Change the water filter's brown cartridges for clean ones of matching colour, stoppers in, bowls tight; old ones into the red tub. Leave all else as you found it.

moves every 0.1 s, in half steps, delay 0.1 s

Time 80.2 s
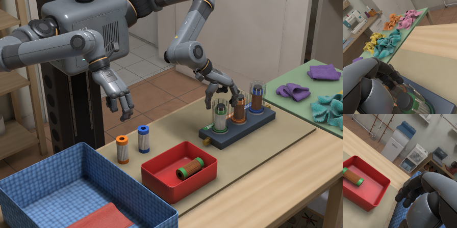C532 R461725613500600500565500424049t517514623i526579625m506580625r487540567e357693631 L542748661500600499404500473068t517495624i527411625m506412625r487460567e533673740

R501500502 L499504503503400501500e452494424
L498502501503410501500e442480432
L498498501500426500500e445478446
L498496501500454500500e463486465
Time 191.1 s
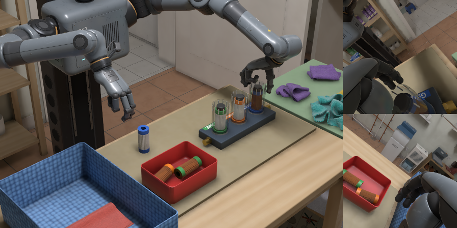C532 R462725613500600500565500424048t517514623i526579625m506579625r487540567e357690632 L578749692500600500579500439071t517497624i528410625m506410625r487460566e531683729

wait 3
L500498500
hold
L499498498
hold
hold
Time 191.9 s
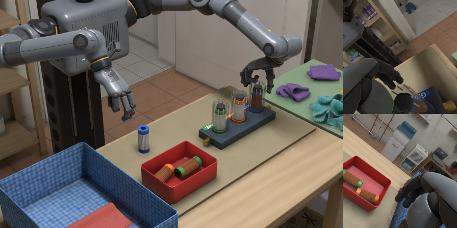C532 R462725613500600500565500424048t517514623i526579625m506579625r487540567e357690632 L578749692500600500579500439071t517497624i528410625m506410625r487460566e531683729

hold
L501500502500496500500t500497500i500503500m500505500
L501502502500492500500
L499504503500492500500t500497500i500503500m500505500
L499502503500494500500t500497500i500503500m500505500e509502514
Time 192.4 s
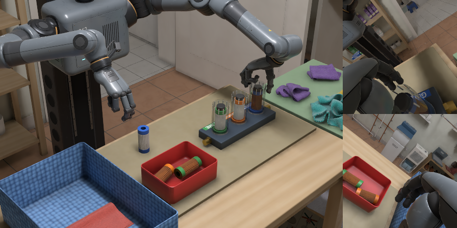C532 R462725613500600500565500424048t517514623i526579625m506579625r487540567e357690632 L578749692500600500581500441066t517495624i527412625m506413625r487460566e531684729

L500500500499494498500t500497500i500503500m500505500
Lt500497500i500504500m500506500
L500500500500496500500t500497500i500504500m500506500
L500500500500494500500t500497500i500504500m500501500e507506508
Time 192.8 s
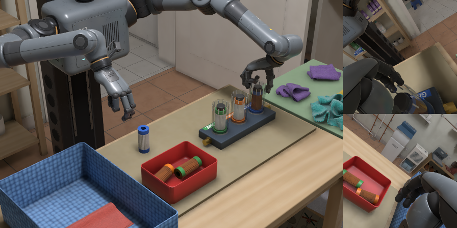C532 R462725613500600500565500424048t517514623i526579625m506579625r487540567e357690632 L578749692501600500583500444058t517492624i527416625m506419625r487460566e532684731

L500500500498494501500t500497500i500504500m500500499e509504512
L500500500498496501500t500501500i500505500e505502509
L500500500500496500500i500505500e507506506
L500500500500492500500t501487499i500506499m500508499r500500499e505506509
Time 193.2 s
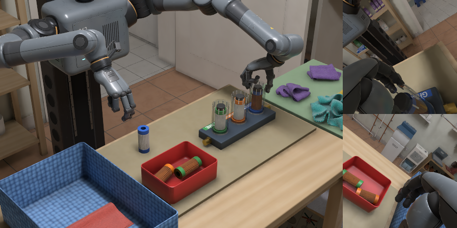C532 R462725613500600500565500424048t517514623i526579625m506579625r487540567e357690632 L578749692500600499585500447054t517490624i527420625m506419625r487460566e533684733

L500500500500474500500t502471495i499513498m500515497r500500497e510508515
L502498499500452500500t504460490i499519496m500519494
L500498500500426500500m500519494r500500497e525502555
L499498498500404500500t508460489i498522495m500522493r500500497e533500592
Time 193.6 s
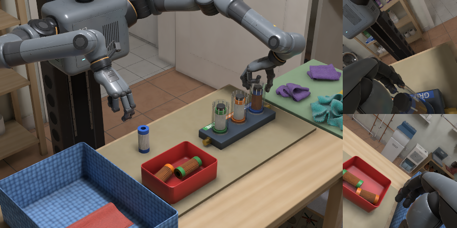C532 R462725613500600500565500424048t517514623i526579625m506579625r487540567e357690632 L578750693500600500594500465050t513487623i526422625m506420625r487460564e535686736

L499498498500392500500r500500497e534500617
L502498499499390498500r500500497e524494630
L502496499497392499500
L502496499497392499500t505461489r500499497
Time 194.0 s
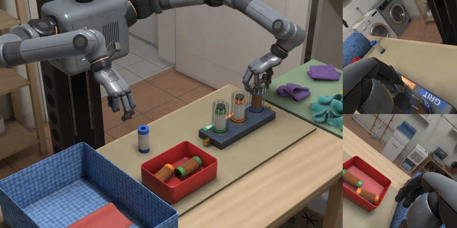C532 R462725613500600500565500424048t517514623i526579625m506579625r487540567e357690632 L577750692500600501592499540049t516487624i526421625m506421624r487460560e542685759

L503496501499394498500
L503496501499396498500e476466593
L503496501497406499500t503461489m500521494r500499499
L503496503497416499500
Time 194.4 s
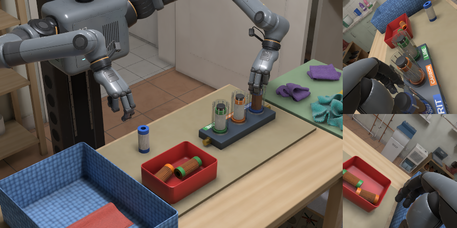C532 R462725613500600500565500424048t517514623i526579625m506579625r487540567e357690632 L578750692500600501536499593049t518487624i526421625m506422624r487459557e539679782

L503496503499422498500
L503496501499430498500
L503496501500432500500
L501496502500432500500
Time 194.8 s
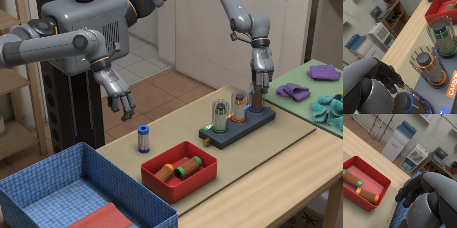C532 R462725613500600500565500424048t517514623i526579625m506579625r487540567e357690632 L578750692500600501477499597049t518487624i526421625m506422625r487458557e535677792

L501496502499428498500
L501496502499424498500
L501496502500418500500e507492474
L501496502500406500500
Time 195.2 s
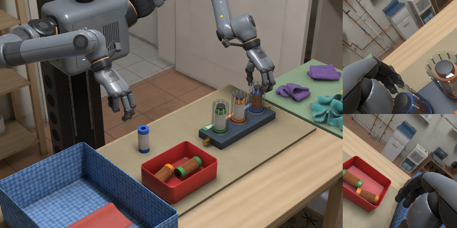C532 R463725613500600500565500424048t517514623i526579625m506579625r487540567e357690632 L578750692500600500436499577049t518487624i526421625m506422625r487458557e534677793

L501496502502396499500
L501496502500392500500e515482415
L501496502500392500500
L503496501502394499500t502460489r500499500
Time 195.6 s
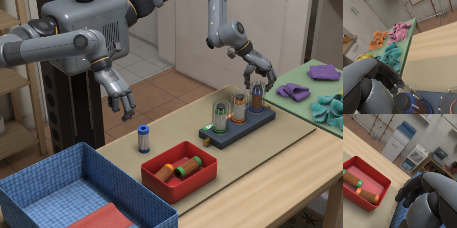C532 R462725613500600500565500424048t517514623i526579625m506579625r487540567e357690632 L578749692499600500401499514049t518487624i526421625m506422625r487458557e537674780

L503496501502394499500e500494399
L501494502502394499500
L501494502500400500500
L501492502500416500500
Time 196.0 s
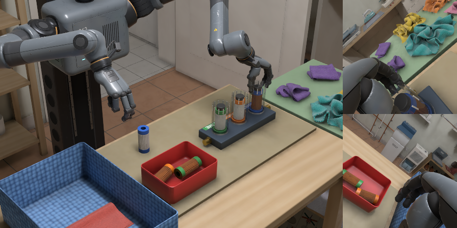C532 R462725613500600500565500424048t517514623i526579625m506579625r487540567e357690632 L578749692500600500428500431049t516488624i526422625m506422625r486457557e538673759

L501492502500442500500e493508453
L501492502500472500500
L498492501500492500500
hold
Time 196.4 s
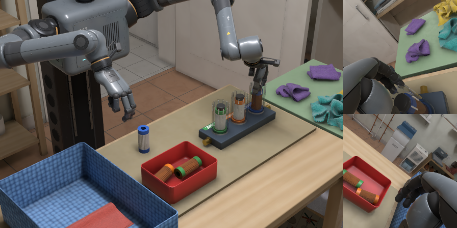C532 R463725613500600500565500424048t517514623i526579625m506579625r487540567e358690632 L578749692500600500465500406049t515488624i526422625m506422625r486457557e537675749

hold
Lt503475496i499513498m500513497
L500490500t500496500i500502500m500502500
Lt500501500i500499500m500499500
L498490501499504498500t500501500i500499500m500499500
